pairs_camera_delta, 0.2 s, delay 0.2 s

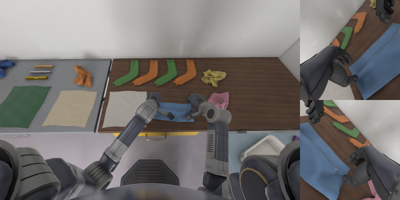R 231 36 712, 1 36 93, -21 -91 35, 40, tips 15 19 125, 21 74 125, 4 74 125, -12 75 122, -28 77 109. L 39 27 719, 2 36 93, -32 89 -33, 41, tips 15 -19 124, 21 -74 125, 4 -75 126, -13 -75 121, -28 -77 109. Base. Head 0 57. Camera 1470, 0 -54 -84

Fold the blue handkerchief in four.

R: position x=+9 y=-17 z=-30 rotation rx=+2.0 ry=+0.0 rz=+0.1 grip=-1 thumb thumb_x=+0 thumb_y=+0 thumb_z=+0 index index_x=+0 index_y=+0 index_z=+0 middle middle_x=+0 middle_y=+0 middle_z=+0 ring ring_x=+0 ring_y=+0 ring_z=+0 little little_x=+0 little_y=+0 little_z=+0 | L: position x=-10 y=-18 z=-31 rotation rx=+2.0 ry=-0.2 rz=+0.2 thumb thumb_x=+0 thumb_y=+0 thumb_z=+0 index index_x=+0 index_y=+0 index_z=+0 middle middle_x=+0 middle_y=+0 middle_z=+0 ring ring_x=+0 ring_y=+0 ring_z=+0 little little_x=+0 little_y=+0 little_z=+0 | base forward=+0 left=+0 turn_left=+0.0
